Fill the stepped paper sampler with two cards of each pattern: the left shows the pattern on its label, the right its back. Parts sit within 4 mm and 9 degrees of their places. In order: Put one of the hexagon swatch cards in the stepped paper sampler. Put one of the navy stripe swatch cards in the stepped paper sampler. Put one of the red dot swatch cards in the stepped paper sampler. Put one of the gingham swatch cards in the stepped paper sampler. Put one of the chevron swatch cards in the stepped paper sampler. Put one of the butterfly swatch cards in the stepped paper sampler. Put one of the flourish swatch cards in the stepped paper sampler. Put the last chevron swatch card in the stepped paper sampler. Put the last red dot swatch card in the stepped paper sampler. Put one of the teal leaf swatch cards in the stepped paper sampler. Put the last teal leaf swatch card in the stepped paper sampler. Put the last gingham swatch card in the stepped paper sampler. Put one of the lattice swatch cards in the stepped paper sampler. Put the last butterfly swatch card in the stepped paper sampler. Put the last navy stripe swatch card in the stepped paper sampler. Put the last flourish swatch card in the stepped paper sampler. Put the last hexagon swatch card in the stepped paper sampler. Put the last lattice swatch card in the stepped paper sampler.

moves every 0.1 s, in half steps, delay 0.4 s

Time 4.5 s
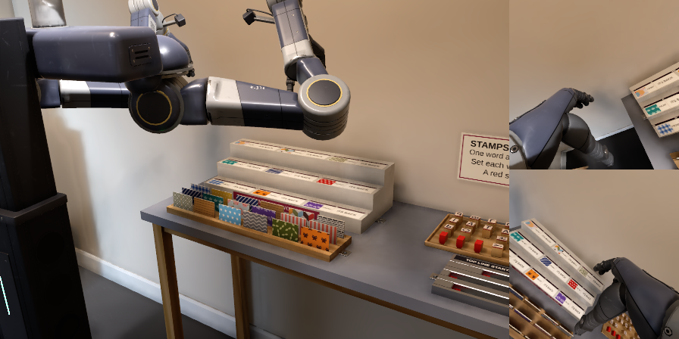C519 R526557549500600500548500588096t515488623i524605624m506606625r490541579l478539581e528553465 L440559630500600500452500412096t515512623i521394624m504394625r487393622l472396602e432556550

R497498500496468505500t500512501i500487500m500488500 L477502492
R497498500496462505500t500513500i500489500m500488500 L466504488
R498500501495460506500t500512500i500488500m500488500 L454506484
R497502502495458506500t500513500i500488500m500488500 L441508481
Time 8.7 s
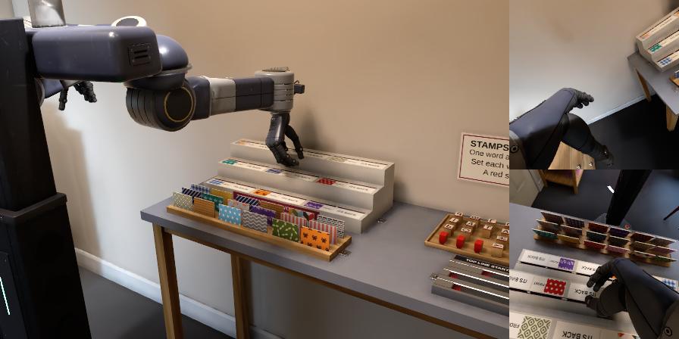C519 R525616583554584502433545441014t515532624i524561625m506561626r490540567l479539560e508555526 L366572606500600500452500412096t515512623i521394624m504394625r487393622l472396602e421526565

R493488433496488525500
R494498413494488526500e548504430
R492508404493488528500e546490427 L500498497
R489516404493488528500e539478425
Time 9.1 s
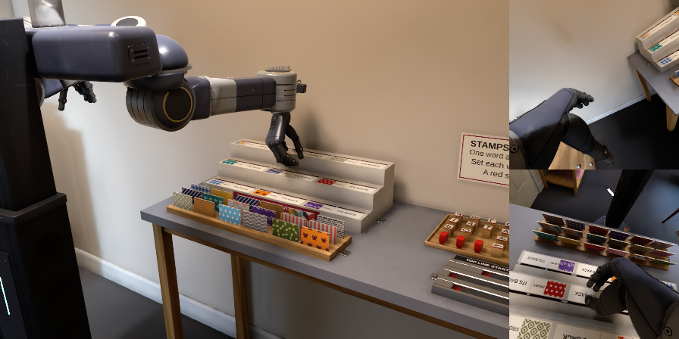C519 R525614581550586503432542439014t515532624i524561625m506561626r490540567l479539560e510555525 L366572606500600500452500412096t515512623i521394624m504394625r487393622l472396602e421526565

R489522407493490528500e531470428
R490524408494490526500e526476437
R490528408492490526500e519500441
R491532413492488526500e514518441
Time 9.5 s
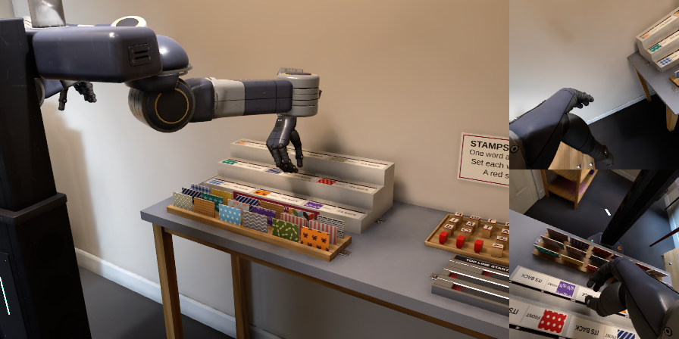C519 R523615562532595503432526431014t515532624i524561625m506561626r490540567l479539560e520555509 L366571606500600500452500412096t515512623i521394624m504394625r487393622l472396602e421526565

R492536424492488523500e508512457
R494536438493490520500e504504472
R494534458493494518500e501512492
R497530475495496514500
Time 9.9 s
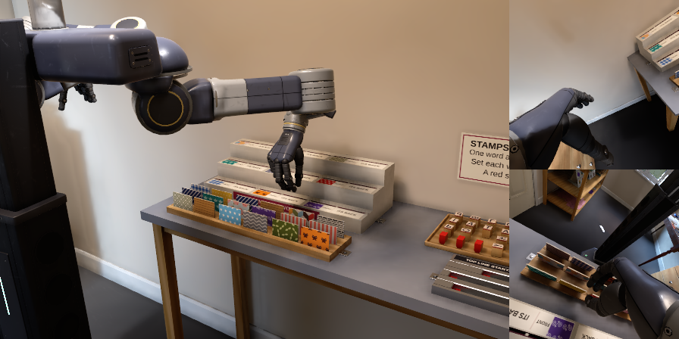C519 R520621542513599500435509425014t515532624i524561625m506561626r490540567l479539560e526551494 L366572606500600500452500412096t515512623i521394624m504394625r487393622l472396602e421526565

R496518488498496507500
R496506495498498501500
hold
hold
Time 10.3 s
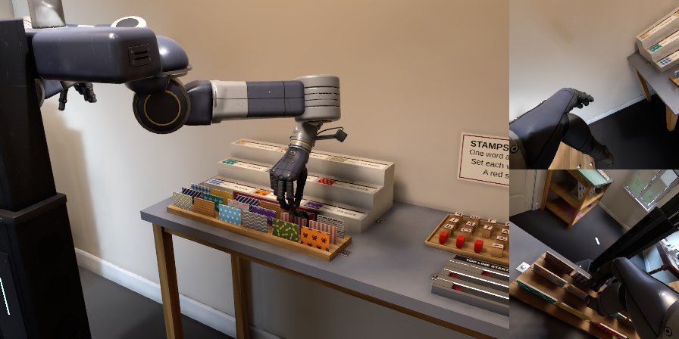C519 R519628531500600497439497421014t515532624i524561625m506561626r490540567l479539560e528553486 L366572606500600500452500412096t515512623i521394624m504394625r487393622l472396602e421526565

hold
hold
R498498501
hold
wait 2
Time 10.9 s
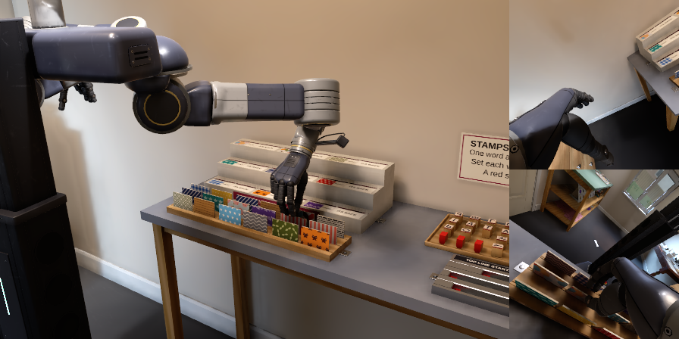C519 R518631529497600495440494420014t515532624i524561625m506561626r490540567l479539560e528555486 L366572606500600500452500412096t515512623i521394624m504394625r487393622l472396602e421526565

R497512500
R494526499
R496528498
R499520498t500504500i500496500m500495500
R497508500t500505500i500495500
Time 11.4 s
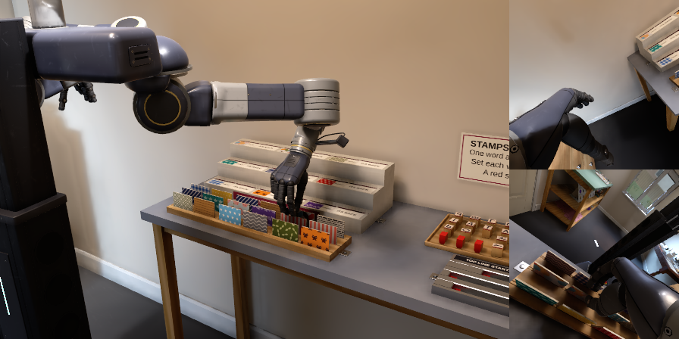C519 R518631530497600495440494420014t515532624i524561625m506561626r490540567l479539560e528555486 L366572606500600500452500412096t515512623i521394624m504394625r487393622l472396602e421526565

Rt500505500i500494500m500494500
Rt500505500i500494500m500494500
R499500498t500505500i500494500m500494500
Rt500505500
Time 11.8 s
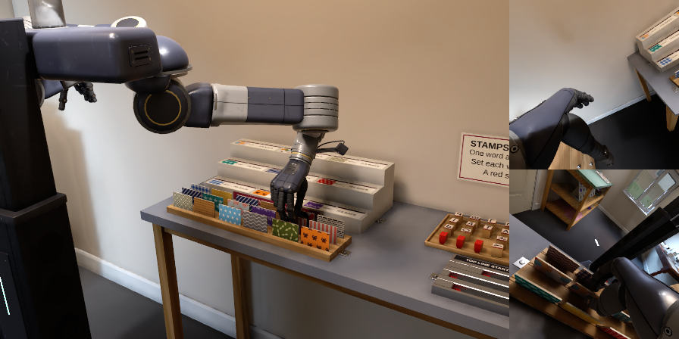C519 R518636530497600495441494420012t515533624i524560626m506560626r490540567l479539560e527558487 L366572606500600500452500412096t515512623i521394624m504394625r487393622l472396602e421526565

Rt500504498i499498499m500498498r500500499l500500499
Rt500505498r500500497l500500497
R499496498
R499476498r500500497
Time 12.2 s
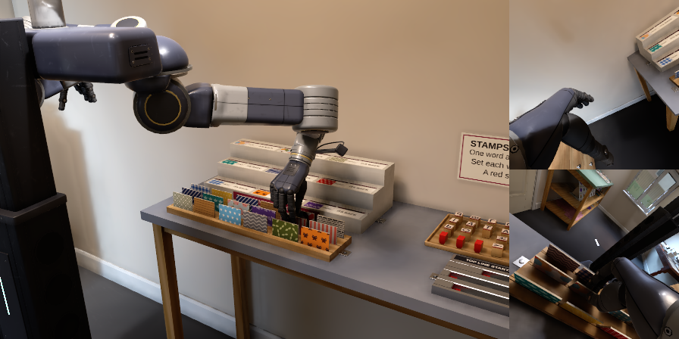C519 R518637530497600495440494420000t515538625i524553626m506553626r490540567l479539560e527559487 L366572606500600500452500412096t515512623i521394624m504394625r487393622l472396602e421526565

R496454501500504500500r500500497l500501498e503474498
R492436513505518496500e505464486
R490426530510536493500e505466479
R483432555511548492500e501476492
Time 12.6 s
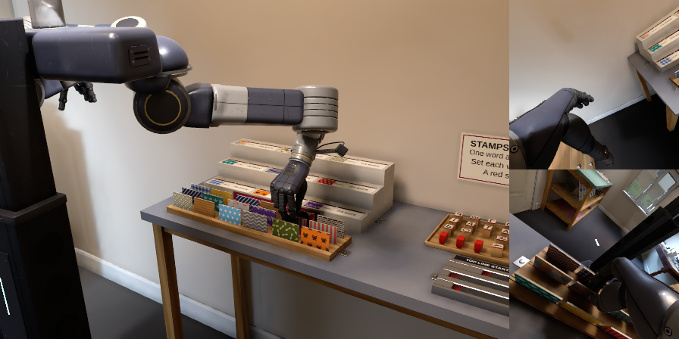C519 R518637530497600495440494420000t515539625i524553626m506553625r490540564l479539558e527559487 L366572606500600500452500412096t515512623i521394624m504394625r487393622l472396602e421526565

R477442576510554493500e499482518
R473454589508558494500e497488530
R473462589509560491500e496490525
R477470576507562490500e497488512
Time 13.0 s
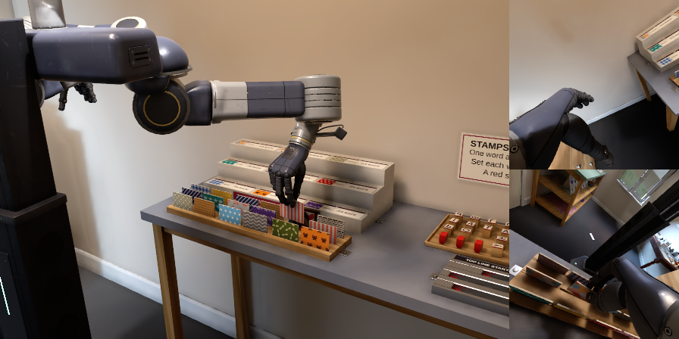C519 R517624533499600499430499429000t515539625i524553626m506553625r490540561l478540556e528552484 L366572606500600500452500412096t515512623i521394624m504394625r487393622l472396602e421526565

R479476563506562491500e499490506
R480480557505562494500e499492506
R481482559505564494500e499490506
R481480566504564495500e497486512
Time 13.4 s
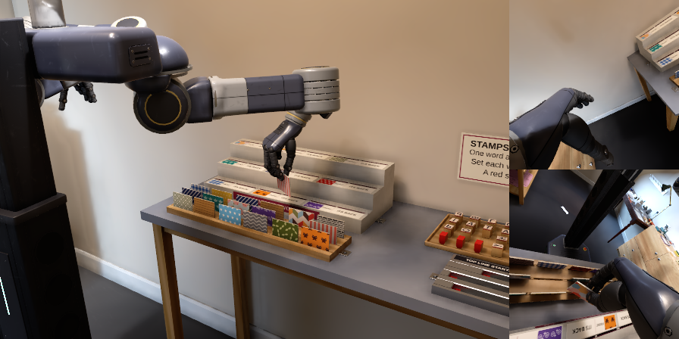C519 R512614552506600504407507465000t515539625i524553626m506553625r490540561l478540556e528548488 L366572606500600500452500412096t515512623i521394624m504394625r487393622l472396602e421526565

R478480575504562495500e493480525
R475480585503562498500e489480543
R474478593503562498500e483472552
R473478599504562499500
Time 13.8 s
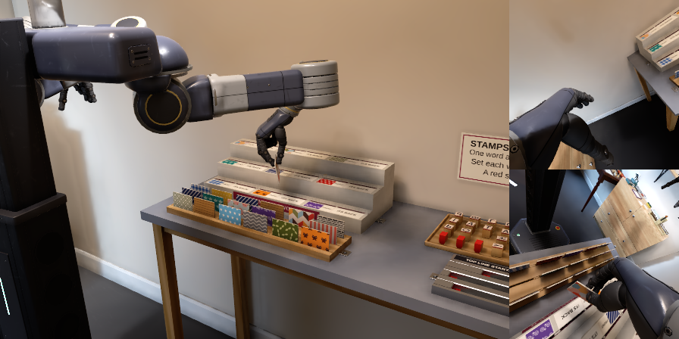C519 R509609565514599503402513512000t515539625i524553626m506553625r490540561l478540556e527546489 L366572606500600500452500412096t515512623i521394624m504394625r487393622l472396602e421526565

R473478602504562499500
R473482602507562500500
R474484600509562499500e457468571
R475484598510562500500e450464571
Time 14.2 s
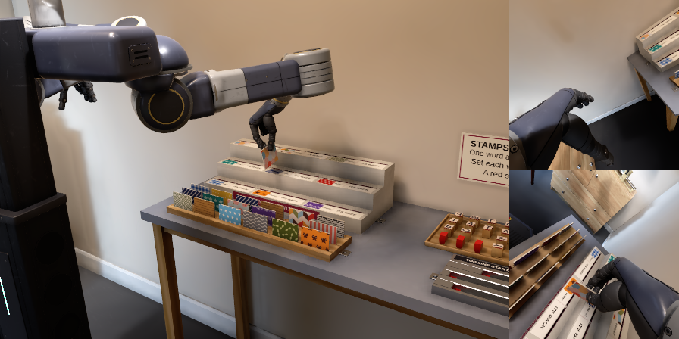C519 R504605584516599497418515556000t515539625i524553626m506553625r490540561l478540556e525540497 L366571606500600500452500412096t515512623i521394624m504394625r487393622l472396602e421526565

R475486595510562500500e441468572
R478492588510562497500
R480494581512562496500
R480496571515562494500t501504499r500501499l501500499
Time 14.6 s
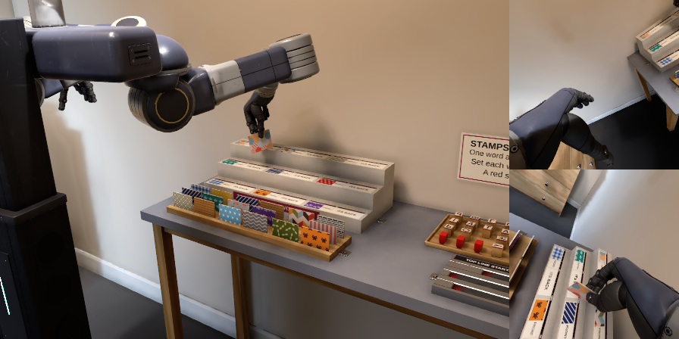C519 R498601606513599494452511587000t515539625i524553626m506553625r490540561l478540556e518534512 L366572606500600500452500412096t515512623i521394624m504394625r487393622l472396602e421526565

R483498565517562493500
R484502553516562491500e426518559
R488508541515562489500e430538556
R493512528512554489500e439546545
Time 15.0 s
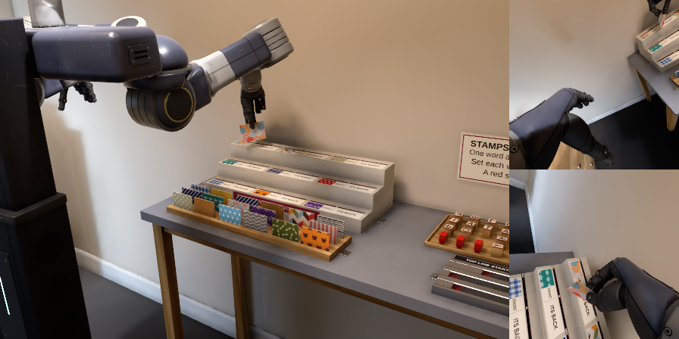C519 R493599626511599496497504600000t515539625i524553626m506553625r490540561l478540556e504528527 L366572606500600500452500412096t515512623i521394624m504394625r487393622l472396602e421526565

R496514515509542491500e445542537
R499510506505524494500
R502502499502508496500
hold
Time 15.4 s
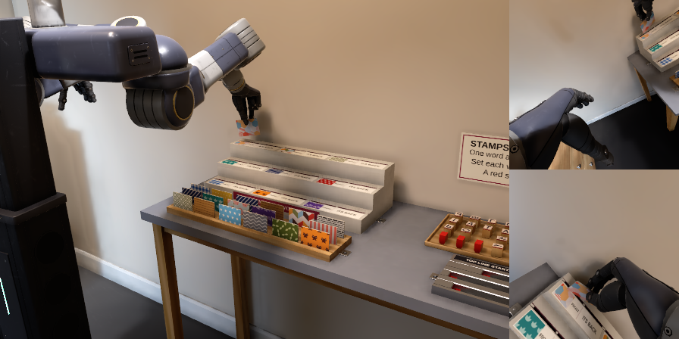C519 R489599639515599501542492591000t515539625i524553626m506553625r490541561l479540555e488531539 L366572606500600500452500412096t515512623i521394624m504394625r487393622l472396602e421526565

hold
hold
hold
R499500496
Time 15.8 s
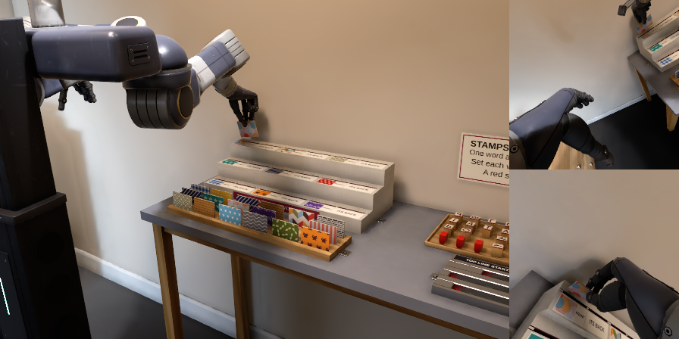C519 R489601642520598502559486580000t515539625i524553626m506553625r490541561l479540555e481536544 L366572606500600500452500412096t515512623i521394624m504394625r487393622l472396602e421526565

R501500494
hold
hold
hold
R502508493501500502500
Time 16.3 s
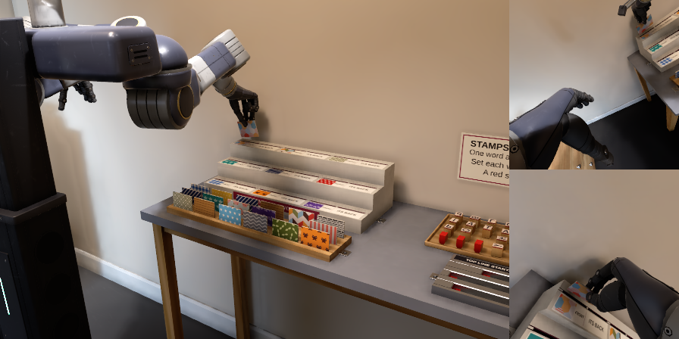C519 R489601642520598502558486580000t515539625i524553626m506553625r490541561l479540555e481536544 L366572606500600500452500412096t515512623i521394624m504394625r487393622l472396602e421526565

R503516490502498503500
R500518490
R496512491501500502500
R496508495502500503500
